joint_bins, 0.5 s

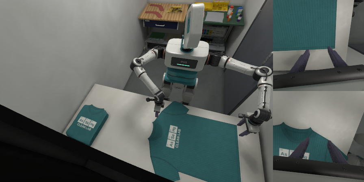R joints 109 22 -119 86 -71 72 -37, 508 -125 131, 0 -4 -100, -100 -5 0, 70. L joints 112 65 -123 74 103 -81 -78, 485 503 135, -1 0 -100, -99 -11 1, 70. Torso joints 372. Base. Camera 1039 -7 1218, -52 -28 -81, -33 94 -11

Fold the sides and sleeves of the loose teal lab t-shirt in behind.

121 114 125 118 134 117 138 139 112 122 131 105 133 138 92 139 127 128 128 128
